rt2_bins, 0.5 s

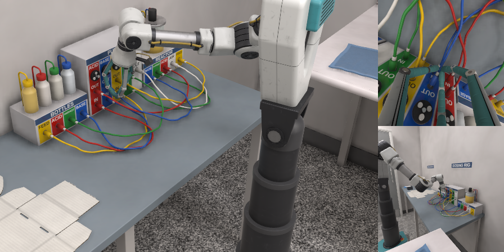R 651 -231 857, 27 -5 -96, 18 98 0, 3, tips 0 -12 199, 5 3 200, -4 5 198. Base. Camera -275 1092 1795, 37 -75 -55, -89 -46 3

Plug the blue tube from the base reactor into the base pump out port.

0 127 129 139 125 128 138 255 128 132 127 122 125 125 134 125 125 128 128 128
